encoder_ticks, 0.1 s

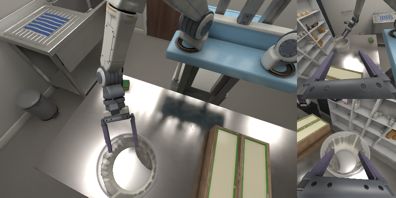R joints 28 42 112 94 43 34, 794 -274 1153, 64 42 -64, 55 -83 0, 80. L joints 41 -1 134 59 85 36, 565 158 1383, 34 -83 -43, -94 -33 -11, 80. Torso joints 936. Camera 852 -154 1649, -47 -19 -86, -38 93 0
2368,2528,3322,3119,2533,2439,80,2516,2042,3578,2719,3012,2457,80,936

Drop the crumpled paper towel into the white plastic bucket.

2422,2462,3367,3045,2558,2473,80,2516,2042,3578,2719,3011,2457,80,936
